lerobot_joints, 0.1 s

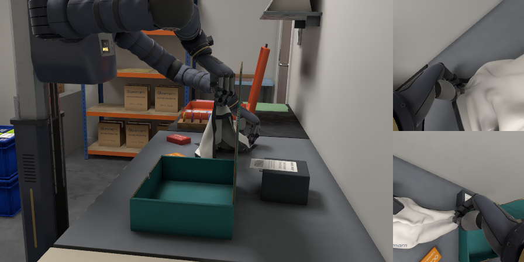R joints 94 23 -99 118 57 -98 116, 479 -56 201, 0 0 -100, 93 -37 0, 0, tips 19 43 124, 20 57 124, 8 51 126, -13 50 121, -28 52 109. L joints 46 39 -67 98 24 -66 62, 573 172 16, 0 -1 -100, -100 -2 0, 0, tips 16 -38 125, 22 -50 126, 5 -48 125, -12 -47 122, -27 -49 109. Torso joints 719. Base. Camera 522 -1161 386, -10 97 -24, 99 11 3
{"right_j1.pos": 94.4, "right_j2.pos": 23.4, "right_j3.pos": -98.9, "right_j4.pos": 117.9, "right_j5.pos": 57.2, "right_j6.pos": -98.5, "right_j7.pos": 115.5, "right_grip.pos": 0, "right_thumb_x.pos": 18.6, "right_thumb_y.pos": 43.4, "right_thumb_z.pos": 123.5, "right_index_x.pos": 19.9, "right_index_y.pos": 57.2, "right_index_z.pos": 124.2, "right_middle_x.pos": 7.6, "right_middle_y.pos": 51.2, "right_middle_z.pos": 125.5, "right_ring_x.pos": -12.5, "right_ring_y.pos": 50.1, "right_ring_z.pos": 121.3, "right_little_x.pos": -27.7, "right_little_y.pos": 51.9, "right_little_z.pos": 109.0, "left_j1.pos": 45.8, "left_j2.pos": 39.4, "left_j3.pos": -67.2, "left_j4.pos": 97.6, "left_j5.pos": 24.5, "left_j6.pos": -65.9, "left_j7.pos": 61.8, "left_grip.pos": 0, "left_thumb_x.pos": 15.5, "left_thumb_y.pos": -37.6, "left_thumb_z.pos": 125.1, "left_index_x.pos": 21.6, "left_index_y.pos": -50.0, "left_index_z.pos": 125.5, "left_middle_x.pos": 5.0, "left_middle_y.pos": -47.9, "left_middle_z.pos": 125.2, "left_ring_x.pos": -12.4, "left_ring_y.pos": -47.0, "left_ring_z.pos": 122.0, "left_little_x.pos": -27.3, "left_little_y.pos": -48.8, "left_little_z.pos": 109.1, "t1.pos": 719.3, "forward.pos": 0.0, "left.pos": 0.0, "turn_left.pos": 0.0}

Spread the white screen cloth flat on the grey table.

{"right_j1.pos": 94.4, "right_j2.pos": 23.3, "right_j3.pos": -98.9, "right_j4.pos": 117.8, "right_j5.pos": 57.3, "right_j6.pos": -98.5, "right_j7.pos": 115.5, "right_grip.pos": 0, "right_thumb_x.pos": 20.7, "right_thumb_y.pos": 80.3, "right_thumb_z.pos": 100.7, "right_index_x.pos": 19.7, "right_index_y.pos": 39.0, "right_index_z.pos": 115.8, "right_middle_x.pos": 4.8, "right_middle_y.pos": 38.4, "right_middle_z.pos": 118.5, "right_ring_x.pos": -12.5, "right_ring_y.pos": 50.1, "right_ring_z.pos": 121.3, "right_little_x.pos": -27.9, "right_little_y.pos": 51.4, "right_little_z.pos": 109.0, "left_j1.pos": 46.1, "left_j2.pos": 39.9, "left_j3.pos": -67.0, "left_j4.pos": 98.4, "left_j5.pos": 25.1, "left_j6.pos": -66.7, "left_j7.pos": 61.4, "left_grip.pos": 0, "left_thumb_x.pos": 21.0, "left_thumb_y.pos": -81.2, "left_thumb_z.pos": 99.9, "left_index_x.pos": 17.8, "left_index_y.pos": -24.2, "left_index_z.pos": 112.1, "left_middle_x.pos": 5.0, "left_middle_y.pos": -36.1, "left_middle_z.pos": 118.1, "left_ring_x.pos": -12.4, "left_ring_y.pos": -47.0, "left_ring_z.pos": 122.0, "left_little_x.pos": -27.2, "left_little_y.pos": -48.7, "left_little_z.pos": 109.1, "t1.pos": 719.0, "forward.pos": 0.1, "left.pos": 0.0, "turn_left.pos": 0.0}
